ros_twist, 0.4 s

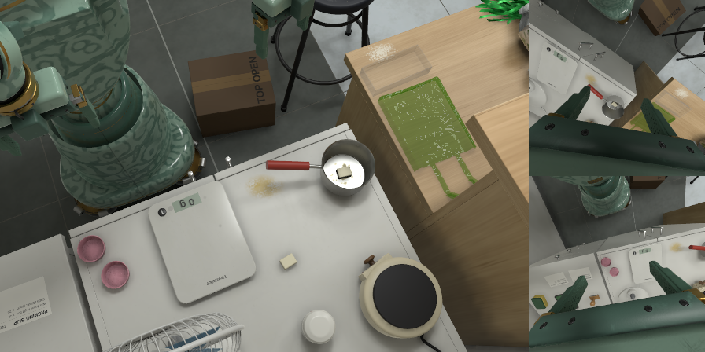R 411 28 344, 0 0 -100, 0 100 0, 110. L 349 428 285, 12 -9 -99, -34 93 -12, 90. Camera 798 202 997, -30 13 -95, 39 92 1

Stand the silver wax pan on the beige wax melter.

right_twist: {linear: {x: 0.000, y: 0.000, z: 0.000}, angular: {x: 0.00, y: 0.00, z: 0.00}}
right_gripper: {position: 0.110}
left_twist: {linear: {x: 0.088, y: -0.018, z: -0.017}, angular: {x: -0.19, y: -0.20, z: 0.65}}
left_gripper: {position: 0.080}
